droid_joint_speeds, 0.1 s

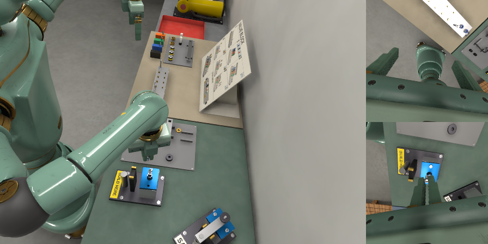R joints 129 55 -109 104 -108 110 -86, 483 -291 1049, 1 2 -100, 99 13 1, 8. L joints 137 47 -103 100 161 -124 106, 466 240 1146, 0 0 -100, 17 -98 0, 110. Torso joints 277. Base. Camera 447 -652 1653, 20 61 -76, 98 -16 13

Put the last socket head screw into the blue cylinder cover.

[0.04, 0.24, -0.22, -0.15, -0.07, -0.06, -1.38, 1.00, -0.01, 0.00, 0.00, -0.01, 0.00, 0.00, -0.01, 0.00, 0.000, 0.000, 0.000, 0.00]
